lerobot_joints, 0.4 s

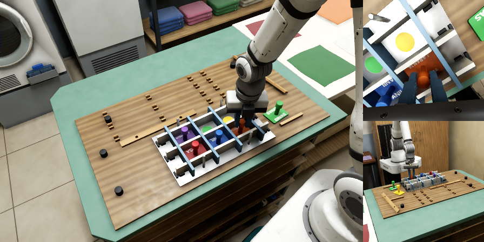R joints 14 23 135 0 21 29, 416 -87 72, 1 0 -100, -67 -74 0, 20. Torso joints 564. Base. Camera 119 373 719, 51 -39 -77, -65 -76 -5
{"j1.pos": 13.7, "j2.pos": 23.5, "j3.pos": 135.2, "j4.pos": -0.3, "j5.pos": 20.8, "j6.pos": 28.6, "grip.pos": 18, "t1.pos": 564.4, "forward.pos": 0.0, "left.pos": 0.0, "turn_left.pos": 0.0}

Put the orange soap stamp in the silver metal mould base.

{"j1.pos": 13.7, "j2.pos": 23.5, "j3.pos": 135.2, "j4.pos": -0.3, "j5.pos": 20.7, "j6.pos": 28.6, "grip.pos": 31, "t1.pos": 564.3, "forward.pos": 0.1, "left.pos": 0.0, "turn_left.pos": 0.0}
